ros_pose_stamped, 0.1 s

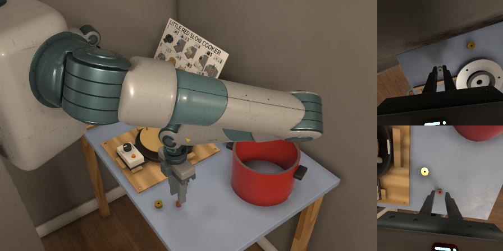R 329 -184 52, 0 0 -100, -33 -94 0, 33. L 598 441 56, 0 1 -100, 89 -46 0, 17. Base. Camera -251 -666 961, 62 46 -64, 58 -81 -2
right_pose: {position: {x: 0.3290, y: -0.1842, z: 0.0516}, orientation: {x: -0.986, y: 0.168, z: 0.002, w: 0.000}}
right_gripper: {position: 0.0334}
left_pose: {position: {x: 0.5977, y: 0.4410, z: 0.0555}, orientation: {x: -0.855, y: -0.519, z: -0.004, w: 0.003}}
left_gripper: {position: 0.0175}
base: {forward: 0.0000, left: 0.0000, turn_left: 0.000}

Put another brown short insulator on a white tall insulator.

right_pose: {position: {x: 0.3291, y: -0.1843, z: 0.0516}, orientation: {x: -0.986, y: 0.168, z: 0.002, w: 0.000}}
left_pose: {position: {x: 0.5810, y: 0.3754, z: 0.0823}, orientation: {x: -0.855, y: -0.518, z: 0.000, w: 0.003}}
left_gripper: {position: 0.0003}
